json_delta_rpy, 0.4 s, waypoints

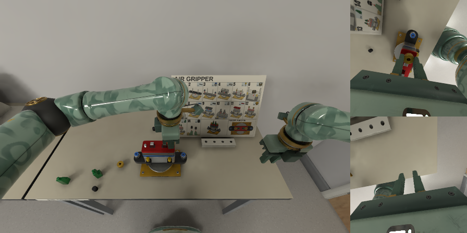R 339 -321 142, 0 0 -100, 1 -100 0, 23. L 388 14 180, 0 0 -100, -100 -7 0, 25. Base. Head 0 48. Camera 132 0 593, 67 0 -74, 0 -100 0

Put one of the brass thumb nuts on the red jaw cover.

{"right": {"position": {"x": -0.3, "y": 0.1, "z": 0.1}, "rotation": {"roll": 0.2, "pitch": 0.1, "yaw": -0.1}}, "left": {"position": {"x": 0.2, "y": -0.6, "z": 0.8}, "rotation": {"roll": -0.1, "pitch": 0.0, "yaw": 0.1}, "grip": 0.33}}
